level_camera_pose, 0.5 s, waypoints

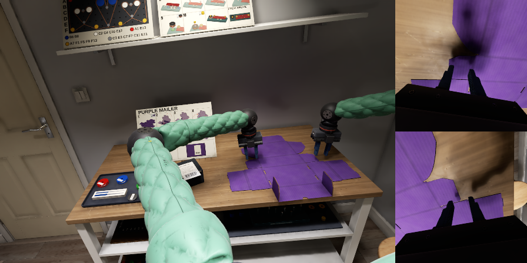R 521 632 890, -9 100 0, 99 9 -8, 35. L 197 631 916, 9 100 -1, 99 -9 -8, 35. Base. Camera 675, -5 45 89, 99 11 0
R630658473491600500599509492035 L549658479509600499599491492035 B500500500

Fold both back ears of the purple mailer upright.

R630659473491600500599509492035 L549659479509600499599491492035
